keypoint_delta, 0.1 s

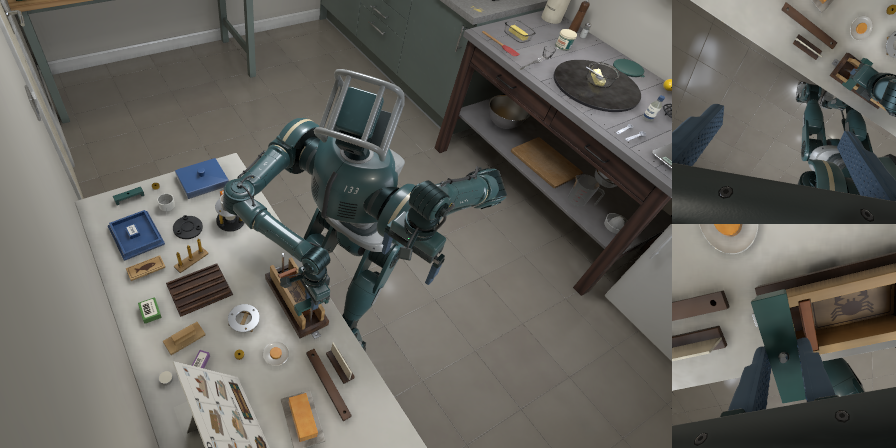R 41 1303 790, 0 100 0, -50 0 86, 27. L 241 899 655, 0 100 0, -76 0 65, 110. Base. Camera 1449, 7 76 64, 100 -9 0

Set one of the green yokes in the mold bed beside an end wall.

R500517499495501511507501491 B500500500
